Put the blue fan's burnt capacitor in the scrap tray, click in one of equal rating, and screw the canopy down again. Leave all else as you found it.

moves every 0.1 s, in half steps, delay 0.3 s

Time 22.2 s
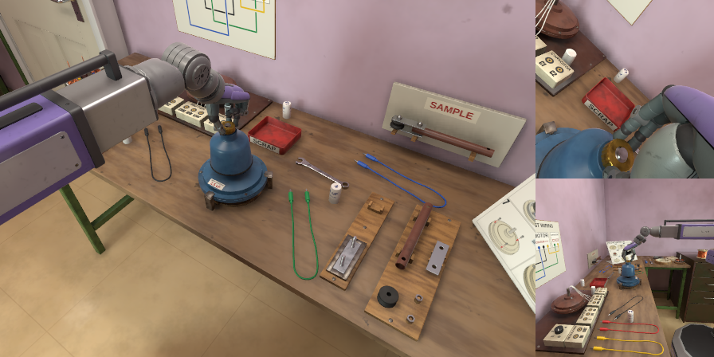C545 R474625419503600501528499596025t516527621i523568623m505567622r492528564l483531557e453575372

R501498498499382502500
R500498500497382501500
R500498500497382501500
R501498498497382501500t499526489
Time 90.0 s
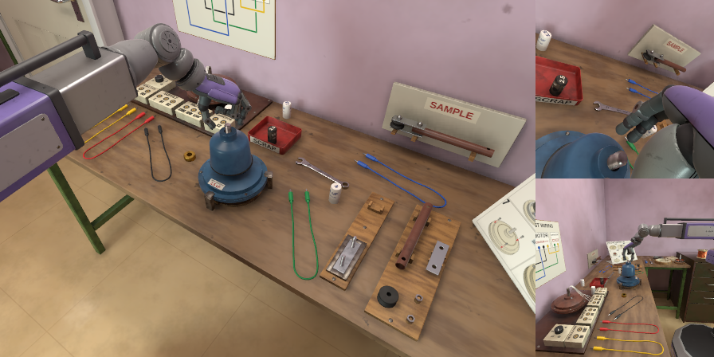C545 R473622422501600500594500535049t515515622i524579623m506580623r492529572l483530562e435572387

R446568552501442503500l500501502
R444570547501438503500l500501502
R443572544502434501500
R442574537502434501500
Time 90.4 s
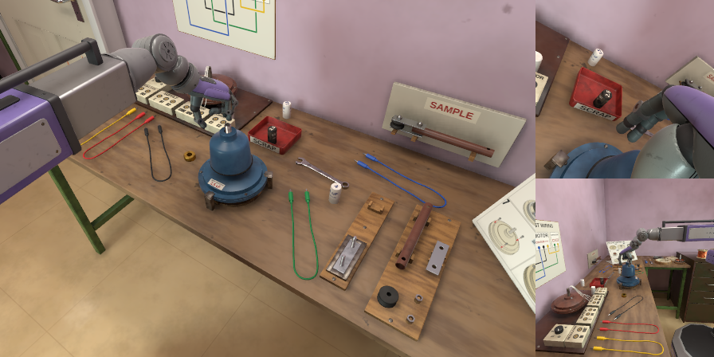C545 R463633434500600499576500564050t515515622i524580623m506580623r491531578l482532569e433581391

R440576532502438501500l500500501
R439576528502444501500
R443576525502450501500
R456564515502464501500
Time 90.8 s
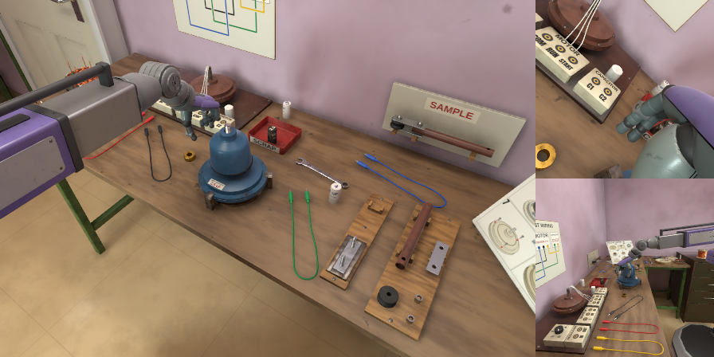C545 R451648443501600499540500592050t515515622i524580623m506580623r491531578l482532570e432594394

R468552508501476503500
R484528502501488503500
R495510498
hold
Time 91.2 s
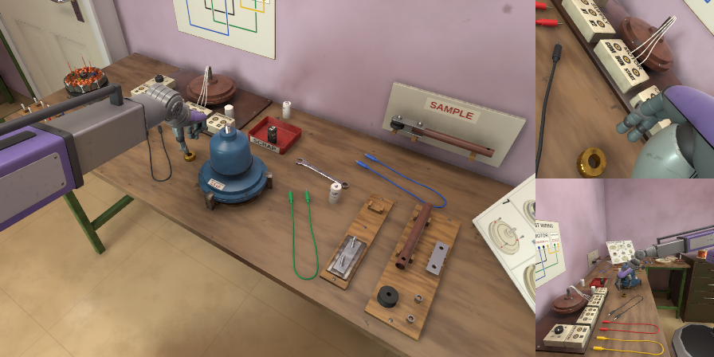C545 R441662447501600500514500599050t515515622i524580623m506580623r491531578l482532570e431606397

R501498498500500500500
R501498498
hold
R501508498t500502500i500497500m500496500
R501524498i500498500m500498500
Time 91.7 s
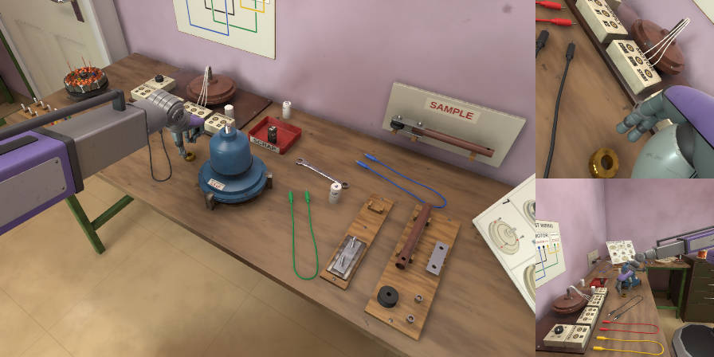C545 R440663447500600500512500599050t515515622i524580623m506580623r491531578l482532570e431607397

R501532498t501509499i499494500m500495499r500499497l501500499
R502530496t500501500i500498500m500499500r500500499l500500501
R501520498t500501500i500498500m500497500l500500501
R501510498t500508499i500495500m500494499r500499497l501500499
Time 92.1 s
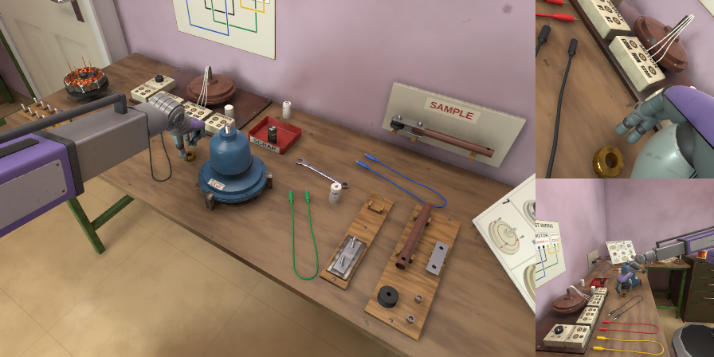C545 R440668447500600500512500599045t515518621i524577623m506578623r491531578l482532570e431611397

Rt500499501i500501500m500501500r500500501l500501501
Rm500502500r500500501
Rr500500501
Rt500501500i500497500m500498500
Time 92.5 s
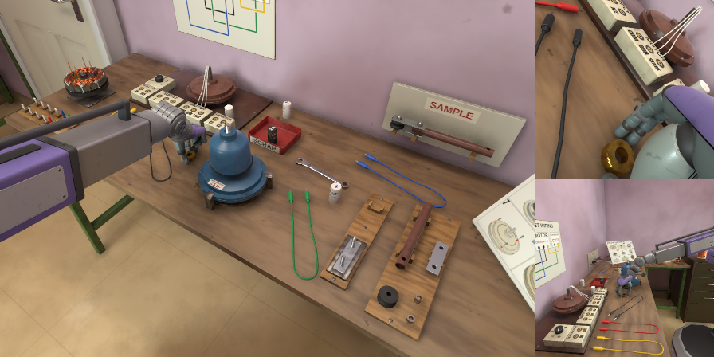C545 R441671447500600500512500599034t515523621i523573623m506573622r491531577l482532569e431613397

Rt500505500i500493500m500494500r500500499
Ri500490500m500491500
Rt500505500i500495500m500496500
Rt500504500i500495500m500496500
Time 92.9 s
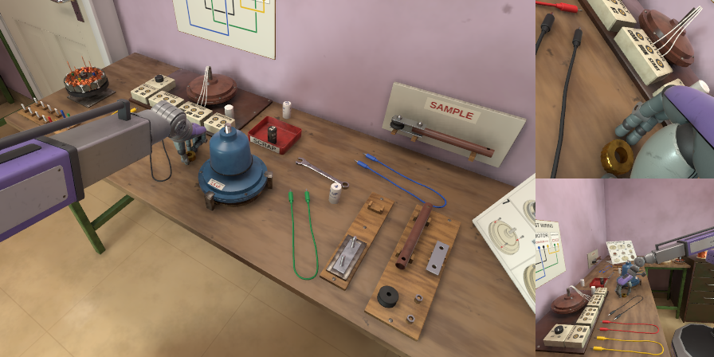C545 R441671447500600500512500599037t515521622i524573623m506574623r491531578l481533570e431613397

Rt500504499i500498500m500499500l501500500
Rt501512496i499493498m500494498r500499497l501499498
Rt502520493i499490498m500491497r500499496l502499496
R501494498t502522492i498488497m499490496r500499496
R502474496500498500500t502522493i498487497m499489496r500499496l502499496
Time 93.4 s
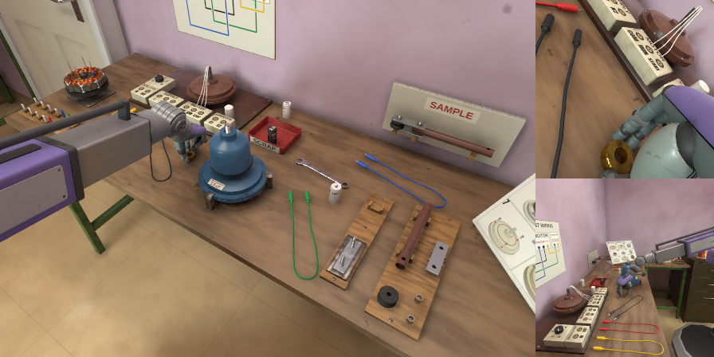C545 R441671447500600500512500599028t515525622i524568623m506568623r491531578l482532570e431613397

R504448491500496500500r500499496l501499496
R512422477500488500500r500499496
R521406463500480500500r500499496l501499496
R531402450500474500500r500499496l501500496
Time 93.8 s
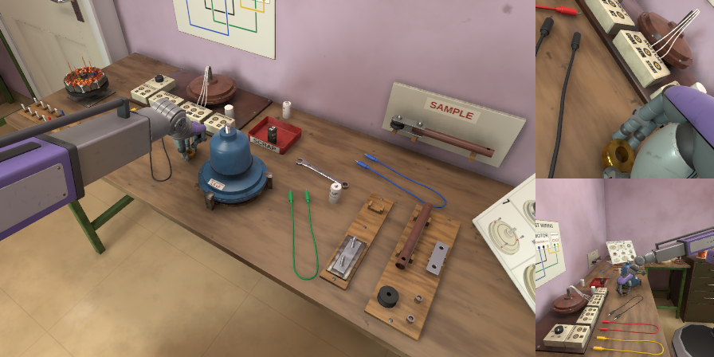C545 R441666447500600500511500599026t515526621i524567623m506567622r492530574l483531565e431609396

R540404446500470500500
R550408443499468502500r500499496l500500497
R556412444499466502500r500499496l500500498
R564416445500466500500
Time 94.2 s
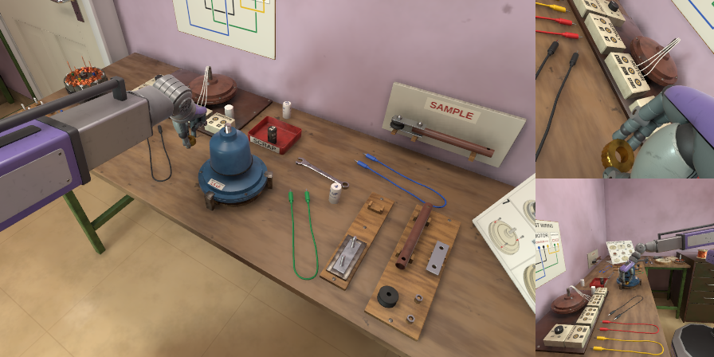C545 R447647438501600500493500600026t515526622i524567623m506567622r492529569l484530560e439593389

R569420448500466500500r500500497l500501499
R575424450499468502500
R579430456499472502500
R572452467500480500500r500501498
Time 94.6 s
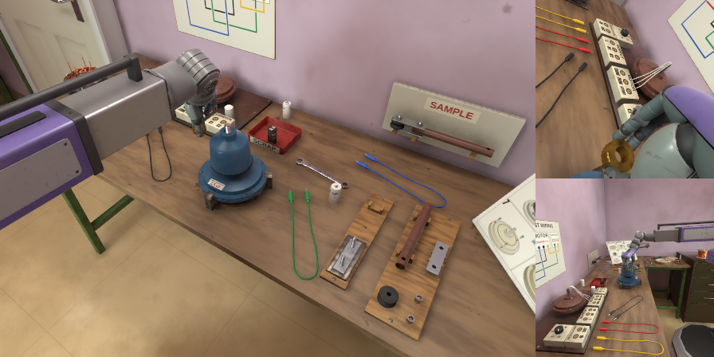C545 R459630427501600500470500595026t515526622i524567623m506567622r492528566l483531557e455579381

R559476476498488499500
R533492486498494499500
R511496494
R501498498
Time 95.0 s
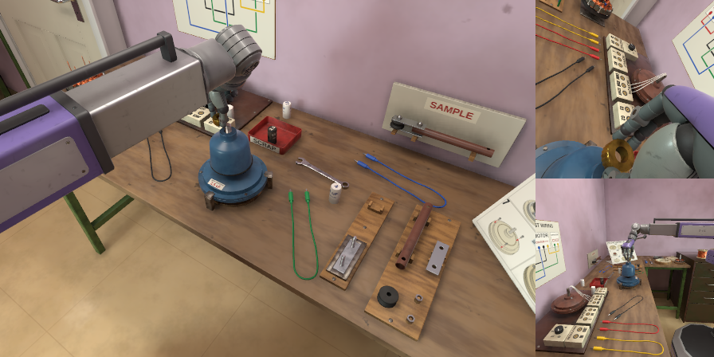C545 R473620420500600500456500590026t515526622i524567623m506567622r492529565l483531557e471570378

hold
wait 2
R499502497t502524491i498485496m500488496r500500498
R500506496t502527490i498483496m500486495
R500510496503500499500t502528489i498482496
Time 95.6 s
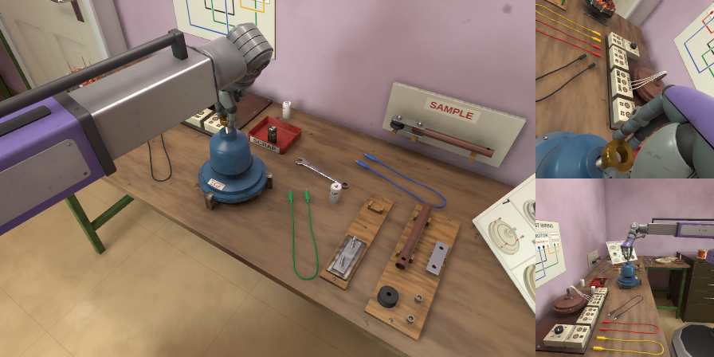C545 R474619419501600500455500589026t515526622i524567623m506567622r492529565l483531557e473570378

R501510498505496498500
R501506498503476497500t503529488
R501502498501452498500
R501500498498426499500
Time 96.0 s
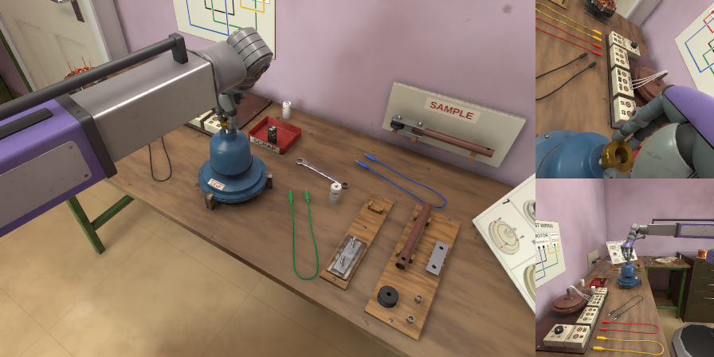C545 R474621419501600501454499589025t514526622i524566623m506567622r492529564l483531557e472572377

R501500498498406499500
R501498498499396497500
R501498498498396499500
R500496500498412499500
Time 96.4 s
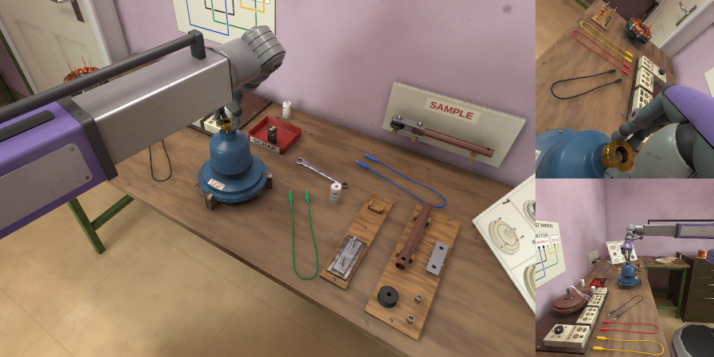C545 R474622419502600502418500558025t514527621i524566623m506567623r492529564l483531557e481572387

R500498500498434499500
R501502498498462499500t504528489i497482495m500485494
R501508498498492499500
R501506498500536500500
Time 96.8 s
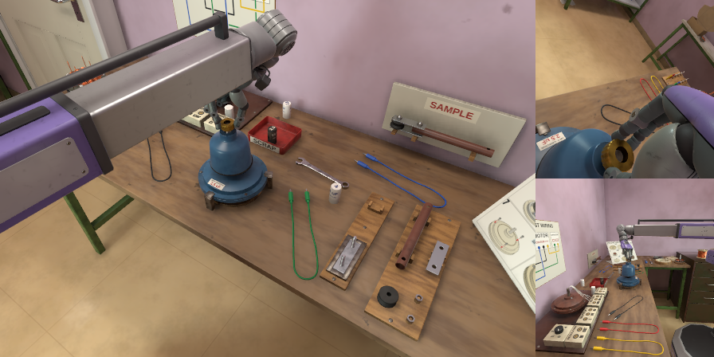C545 R474623419502600503400502500025t514527621i525566623m506567623r492529564l483531557e485572402

R501502498502576501500
R501502498501604503500t504527489i497484495m499486494
R501502498501614503500
R501502498504618502500
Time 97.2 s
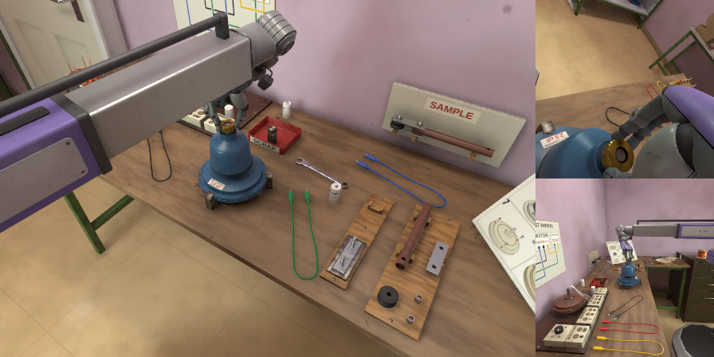C545 R474624419502600502402502519025t514527622i525566623m507567623r492529564l483531557e485573398

R501500498504618502500t505528489i496483495
R500500496504620502500
R500502496502620501500
R500502496503620499500
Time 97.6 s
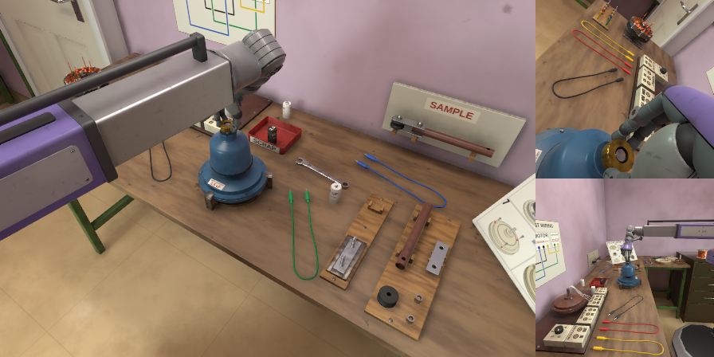C545 R474624419501600501446500584025t515526622i524566623m506567622r492529564l483531557e474574379

R499500497503618499500
R500500496504618500500
R499500497504618502500
R499502497502616501500
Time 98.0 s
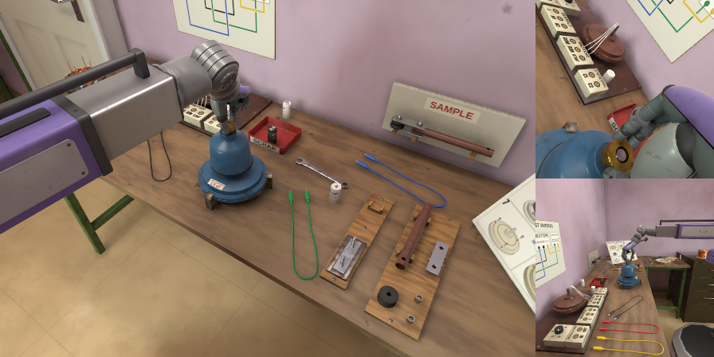C545 R474624419501600501527499596025t515527622i523567623m506567622r492529564l483531557e454574372

R499500497503618499500
R499500497503620499500
R499500497502620501500
R501500498500618500500
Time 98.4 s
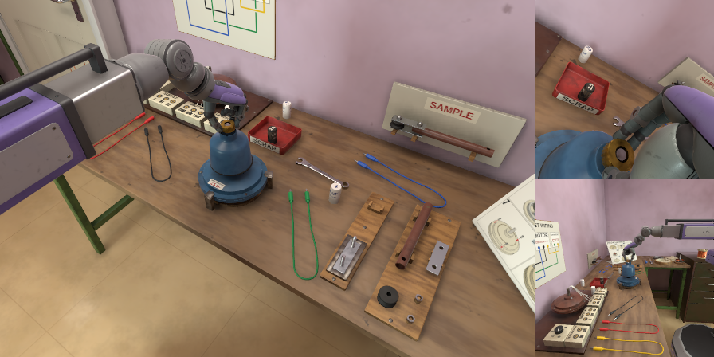C545 R474624419500600502589499545025t516527622i523567623m506567622r492529564l483531557e438574381

R501500498500618500500
R499500497501618503500
R501500498501618503500
R501500498499612502500t502528489i498481495m500486495
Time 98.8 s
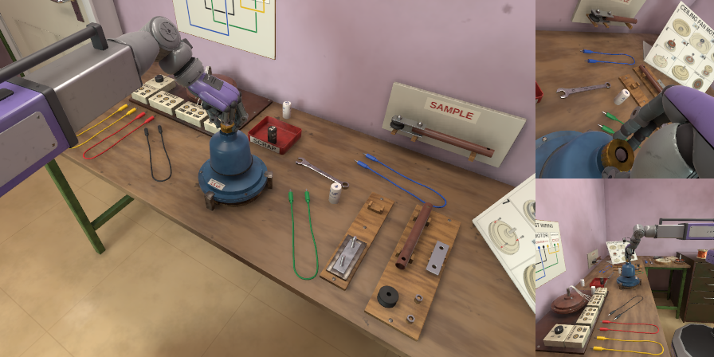C545 R474624419502600503593499464025t516527622i523567623m506567622r492529564l483531557e436574402

R501500498499600502500
R501500498499562502500
R501500498499526502500
R499500497
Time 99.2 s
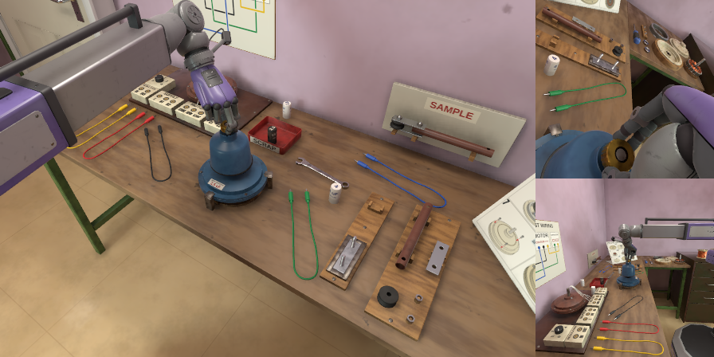C545 R474624419503600502541501409025t515527622i524566623m506567622r492529564l483531557e447574419

hold
hold
R499500497502496501500t502515496i499491498m500493498r500500499
R499500497502490501500t501500500i500501500m499500500r500501500
R499500497500484500500t500499500m500501500r499500500
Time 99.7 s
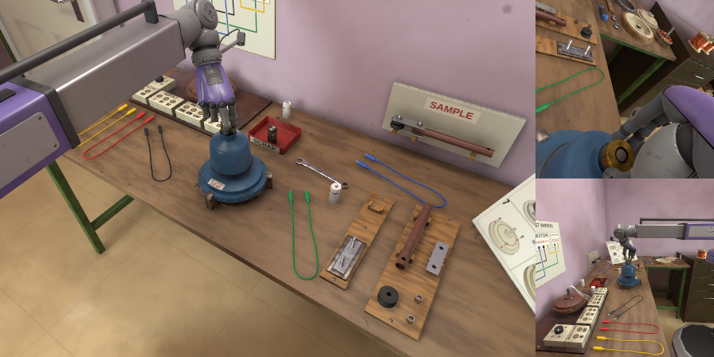C545 R475624419502600502531501405025t515526622i524566623m506567622r492529564l483531557e450574421

R499500497500476500500m500501500r500500499
R501500498500458500500t499500500i500501500m501501500r500500499
R501500498501438498500t499499500m500501500
R499498497499412497500t499496500i500505500m500505500r500500501
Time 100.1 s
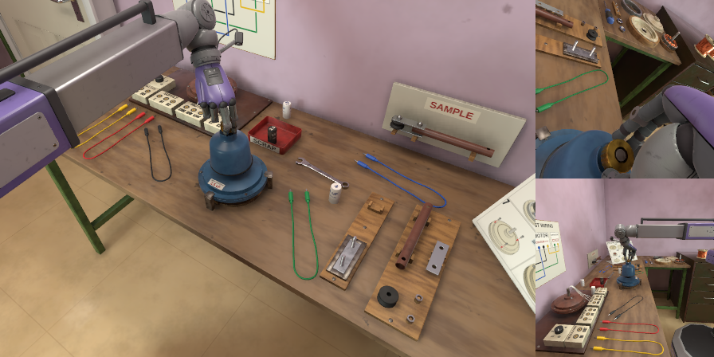C545 R474624419502600502538501408029t516524622i524568623m506568623r492529565l483531557e448574419

R500498496499394497500t499495500i500506500m500507500r500500505l499501504
R500496496499386497500t500497500r499501510l500500506
R501496498500384496500t500499500i500502500m500502500l500500510
R501496498500382496500m500499500r499502508l500501507
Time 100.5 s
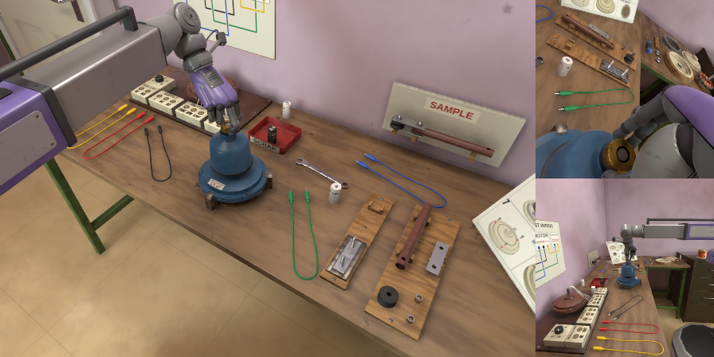C545 R474625419501600502578500438034t515522622i524571623m506571623r492529565l483531557e438574407

R500498496499384497500t500501500l500501506
R500498496501384498500l500500504
R500498496501382498500r500501501l500500504
R502496496501382498500l500500502
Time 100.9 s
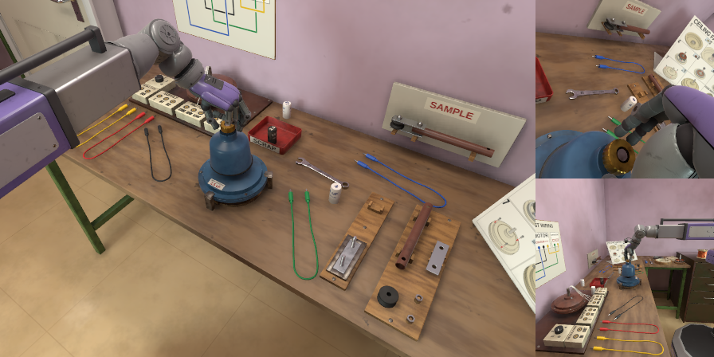C545 R474624419501600501599499516040t515520622i524574623m506575623r491530576l482532566e436575386

R503496499503384499500l500501502
R503496499503384499500
R503496499500382500500
R501496498500382500500
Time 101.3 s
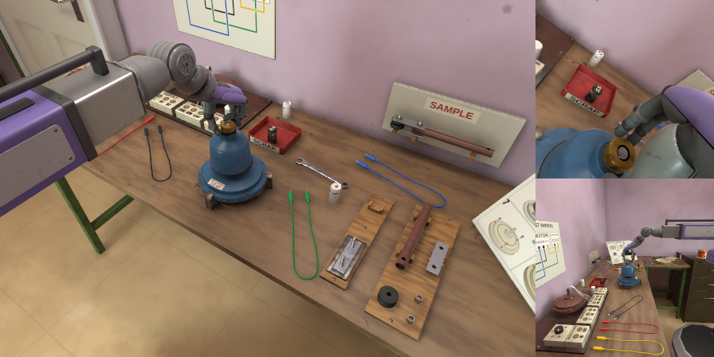C545 R474624419502600500555499584039t515521622i524574623m506574623r491531578l482532569e448575373

R501496498500382500500
R501496498499382502500
R501496498497384501500
R501496498497382501500
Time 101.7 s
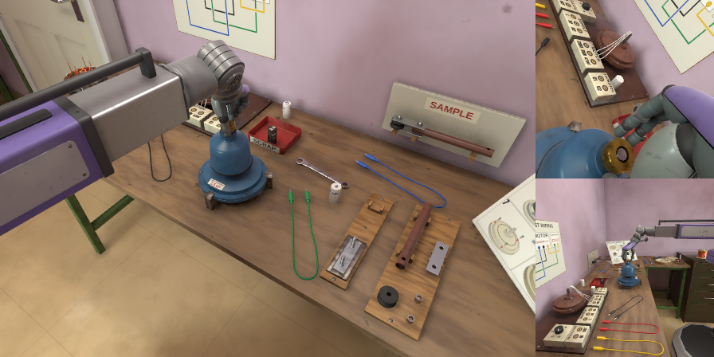C545 R474624419503600501475500597039t515521622i524574623m506574623r491532578l482532570e468574375

R501496498497384501500
R501496498497402501500
R501496498497422501500
R499496497497454501500
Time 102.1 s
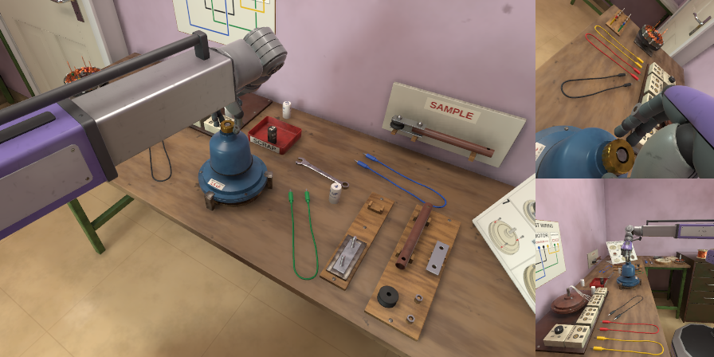C545 R474624419503600502411502546039t515521622i524574623m506574623r491532578l482532570e483573392

R501496498497482501500
hold
hold
R499498497
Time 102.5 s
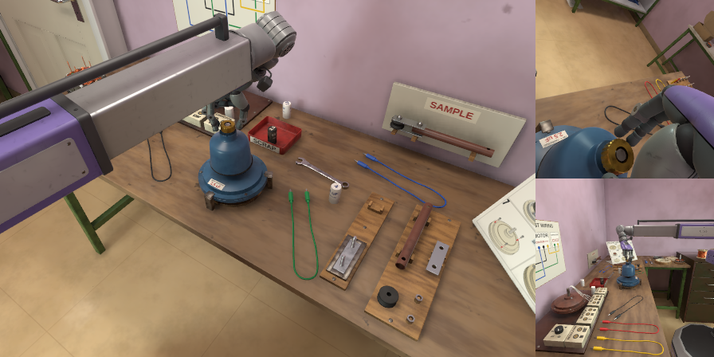C545 R474624419502600503400502502039t515521622i524574623m506574623r491532578l482532570e485573402

Rt500504500i499494500m500497500
Rt500505500i499492500m500495500
Rt500505500i500492500
Rt500505500m500495500
Rt500499500m500495500
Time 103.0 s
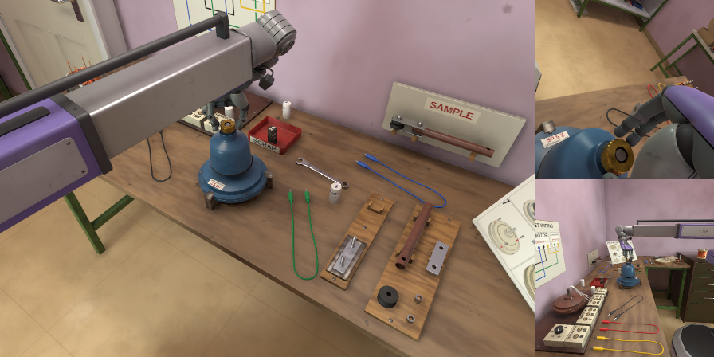C545 R474624419502600502400502502035t515522622i524572623m506573623r491532578l482532570e485573402

Rt501506498i499493499m500498499
Rt502518494i498487497m500493497r500499496l501499498
Rt502523492i498486497m500491496l501499496
R501498498500518500500r500499496l502499496
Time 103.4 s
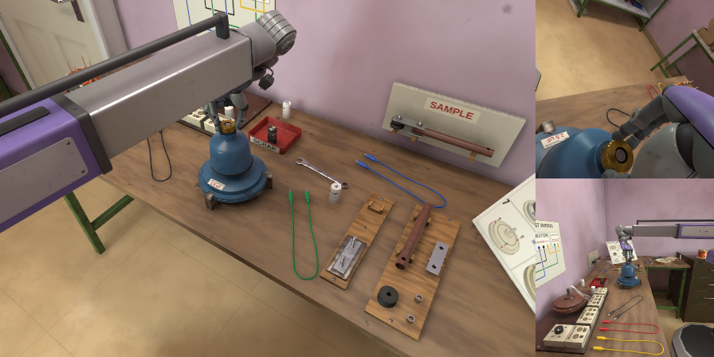C545 R474624419502600502400501502028t515524622i524567623m506568623r491532578l482532570e485573402

R499498497502552501500t502522493i498486497m500491497r500499496l502499496
R499498497502584501500i498485497r500499496l502500496
R499498497502604501500r500499496l501499496
R501498498504614502500t505524491i497484496m500489496r500499496l501499496
R501498498504616502500t506527490i496484496m499488496r500499496l500499496
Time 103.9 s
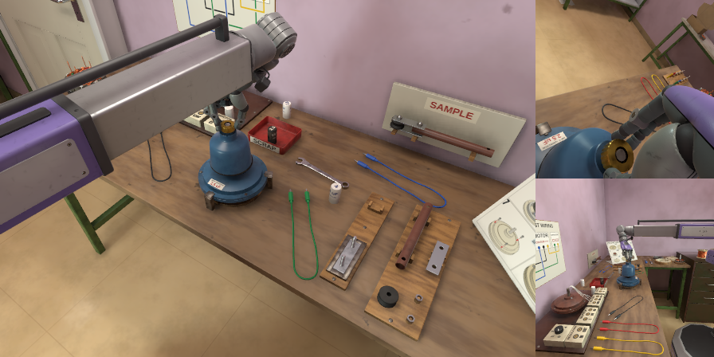C545 R474624419502600502403501525026t514526622i525566623m506568622r491530574l483531565e484574394

R501498498504616502500t507530488i496482495m499487495r500499496
R501498498504618502500r500499496
R501498498504616500500r500499496l500501499
R499498497503618499500r500500496l500501499
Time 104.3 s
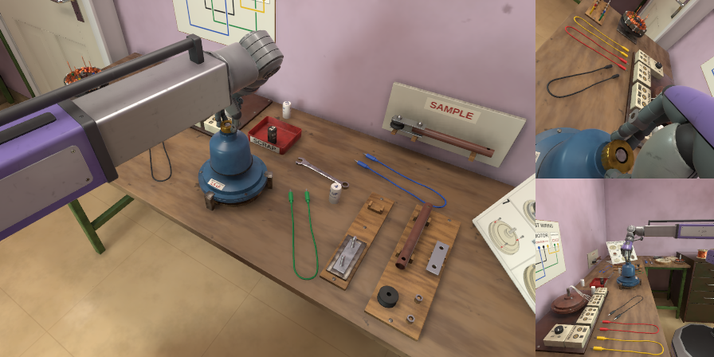C545 R474624419501600501451500587025t514526622i525565623m506567622r492529570l484530560e471574377

R499498497503616499500
R499498497503616499500
R501498498502616501500r500500497l501500500
R501498498502616501500
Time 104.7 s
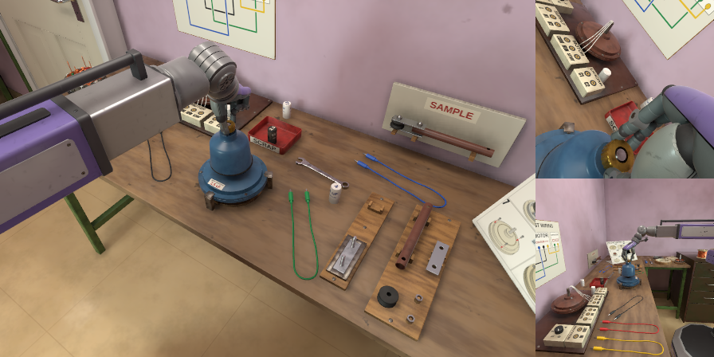C545 R474624419501600501532499595025t514527622i525566623m506567622r492528566l483531557e450574372

R501498498501618498500
R501498498501620498500
R501498498500618500500
R502498496499618502500
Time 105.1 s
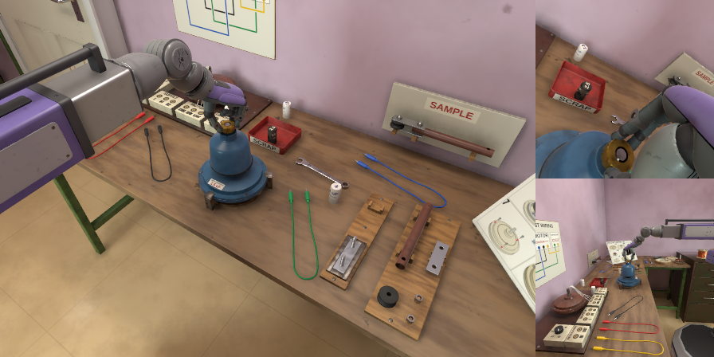C545 R474624419500600502591499541025t514527621i525566623m506567622r492528565l483531556e437574384

R502498496499618502500
R501498498499618502500
R499498497498612504500
R499498497498600504500
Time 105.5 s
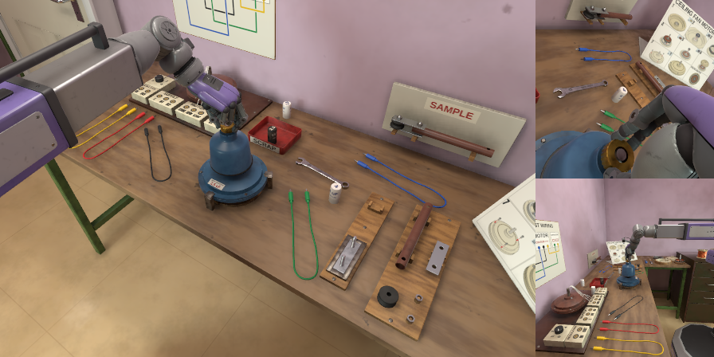C545 R474624419501600503592500460025t514527622i525566623m506567622r492528565l484531556e437574405

R499498497498574504500
R501498498499538502500
hold
Rt506521493i496484496m500492497
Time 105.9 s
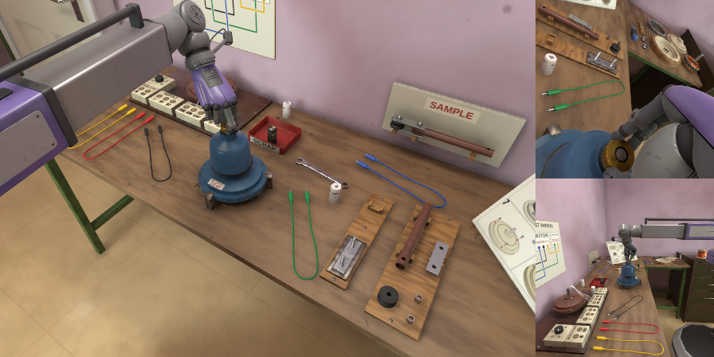C545 R474624419502600503539502408025t514527622i525566623m506567622r492528565l484531556e449574420

Rt506520493i496485496
Rt504516495i497488497m500494498
R499498497500496500500t500506499i500496500m500498500r500500499
R499498497500490500500t499500500i501500500m500501500r500500499l500500499
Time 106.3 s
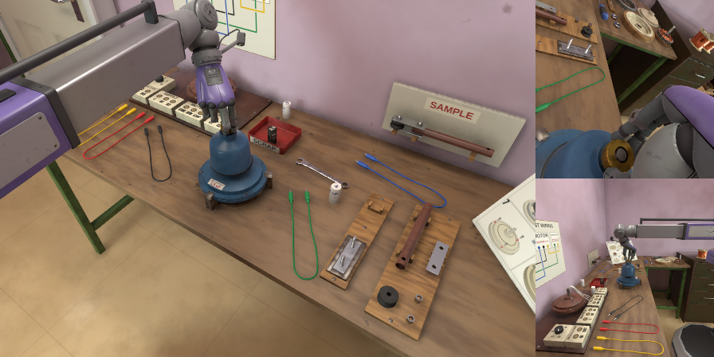C545 R474624419502600502530501405025t515526622i524566623m506567622r492528565l484531556e450574421

R501498498500484500500t499500500i501500500r499500500l499500500
R501498498500476500500t499500500m500501500r499500500l500500501
R501498498498458499500t499500500i500501500m500501500r500501500l500500501
R499498497498438499500t499498500i500503500m500503500r501500500
